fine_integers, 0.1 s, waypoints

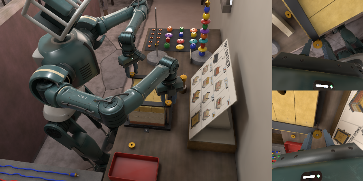R 501 -84 159, 0 0 -100, 91 41 0, 38. L 294 104 159, 1 0 -100, -68 -73 0, 38. Base. Camera 572 -861 955, -20 71 -68, 98 19 -9
50104,-8434,15931,-17098,-26305,10,3829,29385,10419,15902,-29244,11438,-86,3815,0,0,0

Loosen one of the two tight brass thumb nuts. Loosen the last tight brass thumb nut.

50079,-8416,15932,-22482,-21883,-5,3829,29409,10312,15913,-25982,17600,-215,3815,49,-30,-1
